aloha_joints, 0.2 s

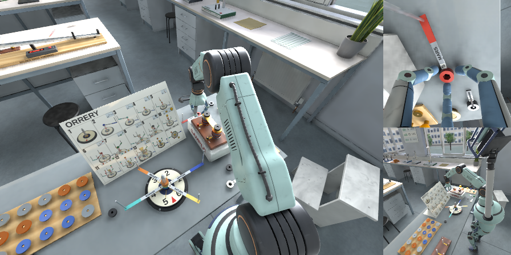R joints 20 52 72 1 53 30, 555 -219 866, -6 -1 -100, 63 -78 -3, 39, tips 0 -28 147, 23 13 146, -24 14 147. Torso joints 295. Base. Camera 34 168 1541, 52 -35 -78, -55 -84 0
[0.352, 0.904, 1.253, 0.009, 0.928, 0.531, 0.27, 0.000, -0.028, 0.147, 0.023, 0.013, 0.146, -0.024, 0.014, 0.147, 0.295, 0.000, 0.000, 0.000]

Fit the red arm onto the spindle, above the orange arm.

[0.352, 0.908, 1.251, 0.008, 0.928, 0.531, 0.27, 0.000, -0.026, 0.147, 0.022, 0.013, 0.147, -0.022, 0.012, 0.147, 0.294, 0.000, 0.000, 0.000]
